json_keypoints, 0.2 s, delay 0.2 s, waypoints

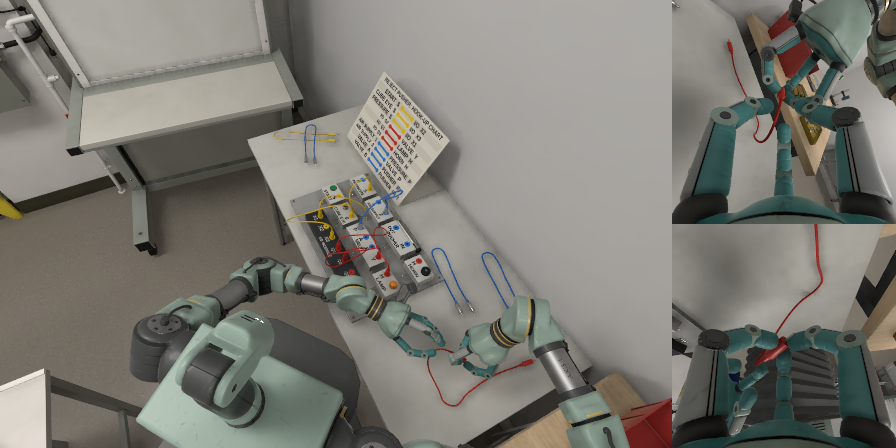R 337 -353 127, -27 26 -93, -96 -19 22, 12, tips 0 -16 132, 11 7 131, -11 6 130. L 346 -282 152, -6 -98 -19, -8 -19 98, 29, tips 0 22 147, 20 -11 147, -20 -11 147. Base. Camera 0 -172 1044, 52 24 -82, 42 -91 0
{"right": {"points": [369.4, -384.1, 238.1, 352.6, -350.0, 123.2, 322.3, -355.9, 130.2], "thumb": [0.0, -15.6, 131.7], "index": [11.5, 6.7, 130.6], "middle": [-10.8, 6.4, 130.5]}, "left": {"points": [353.0, -164.0, 175.0, 343.9, -286.1, 176.2, 347.9, -277.1, 128.2], "thumb": [0.0, 22.4, 147.0], "index": [19.7, -11.2, 146.9], "middle": [-19.5, -11.2, 146.6]}, "base": [0.0, 0.0, 0.000]}

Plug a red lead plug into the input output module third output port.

{"right": {"points": [368.5, -384.2, 237.8, 345.8, -350.3, 124.5, 326.7, -354.0, 129.0], "thumb": [0.0, -8.7, 126.9], "index": [10.2, 1.1, 128.6], "middle": [-11.5, 3.3, 130.0]}, "left": {"points": [350.8, -172.9, 168.9, 341.9, -295.1, 170.2, 345.8, -285.9, 121.9], "index": [19.5, -11.7, 147.1], "middle": [-19.9, -11.3, 146.7]}, "base": [0.1, 0.0, 0.001]}
